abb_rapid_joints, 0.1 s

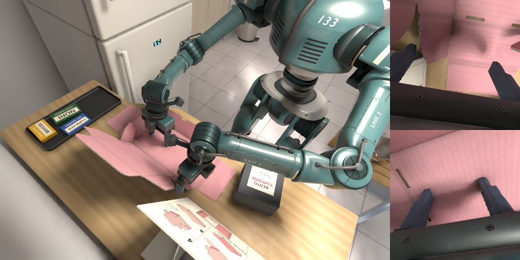R joints 52 14 -50 71 44 -98 23, 543 -110 15, 4 1 -100, -28 96 0, 69. L joints 65 23 -70 76 68 -89 154, 536 99 52, 3 -10 -99, -96 -27 0, 110. Torso joints 466. Base. Camera 728 333 647, -39 -50 -78, -83 56 6
T_ROB_R: MoveAbsJ [51.8,14.1,-49.9,71.2,44.3,-98.0,22.7], vmax, fine, tool0;
T_ROB_R: g_MoveTo 69.4;
T_ROB_L: MoveAbsJ [65.5,22.8,-69.8,76.3,68.0,-88.6,154.4], vmax, fine, tool0;
T_ROB_L: g_MoveTo 110.0;
Set_torso [466.2];
Set_base [0.0,0.0,0.0];

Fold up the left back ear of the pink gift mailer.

T_ROB_R: MoveAbsJ [50.7,13.7,-50.4,69.9,44.1,-96.7,22.8], vmax, fine, tool0;
T_ROB_R: g_MoveTo 70.3;
T_ROB_L: MoveAbsJ [63.3,24.2,-70.4,79.9,67.3,-86.7,155.4], vmax, fine, tool0;
Set_base [0.2,-0.1,0.0];
